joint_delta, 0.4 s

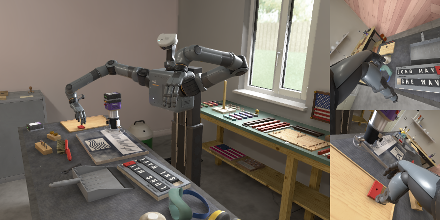R joints 70 95 -96 76 151 -74 -110, 445 -507 62, 0 2 -100, 7 100 2, 64, tips 17 6 124, 27 87 125, 6 87 125, -13 41 66. L joints 69 133 -52 115 -77 70 -145, 427 412 375, 0 1 -100, -90 -43 -1, 96, tips 17 13 122, 29 -106 123, 6 -107 125, -18 -107 121. Torso joints 720. Base. Camera 1280 1309 674, -65 -72 -27, -74 67 1

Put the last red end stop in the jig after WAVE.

R478483501473506502474501t500500500i500500500m500500500r500500499 L500499501500499501500500 B500500500
